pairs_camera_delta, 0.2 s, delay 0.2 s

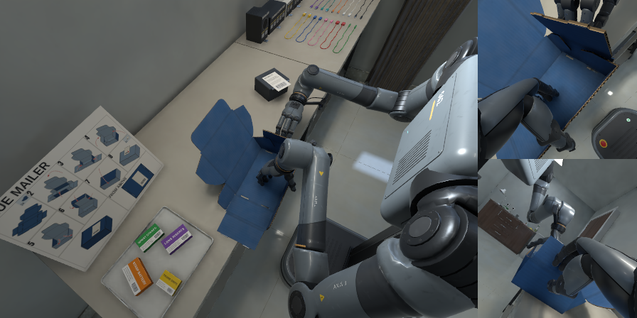R 179 -80 859, -27 91 32, -37 21 -91, 29, tips 17 24 124, 26 69 125, 6 70 125, -15 70 121. L 144 83 809, 31 71 63, 69 28 -66, 90, tips 18 5 123, 29 -101 125, 6 -102 124, -18 -103 121. Base. Camera 1565, -4 -55 -84

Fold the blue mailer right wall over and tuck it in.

R: position x=-3 y=+1 z=+3 rotation rx=-0.1 ry=+0.1 rz=-0.1 grip=+1 thumb thumb_x=+0 thumb_y=+0 thumb_z=+0 index index_x=+0 index_y=+0 index_z=+0 middle middle_x=+0 middle_y=+1 middle_z=+0 ring ring_x=+0 ring_y=+0 ring_z=+0 | L: position x=+4 y=+9 z=+11 rotation rx=-1.9 ry=+3.1 rz=-1.1 grip=+5 thumb thumb_x=+0 thumb_y=+0 thumb_z=+0 index index_x=+0 index_y=-2 index_z=+0 middle middle_x=+0 middle_y=-20 middle_z=-3 ring ring_x=+0 ring_y=+0 ring_z=+0 | base forward=+0 left=+0 turn_left=+0.0
